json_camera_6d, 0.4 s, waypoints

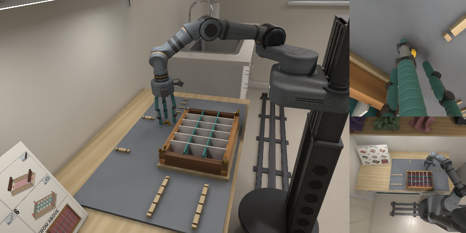R -37 13 1236, 10 88 47, -92 -9 37, 59. Base. Camera 671, -3 -86 -50
{"arm": {"position": [-0.037, 0.013, 1.236], "rotation": [-0.371, 0.470, -0.801, -0.923, -0.092, 0.374], "gripper": 0.059}, "base": [0.000, 0.000, 0.000]}

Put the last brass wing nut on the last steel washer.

{"arm": {"position": [-0.040, 0.017, 1.232], "rotation": [-0.880, 0.287, -0.379, -0.470, -0.401, 0.787], "gripper": 0.059}, "base": [0.000, 0.000, 0.000]}
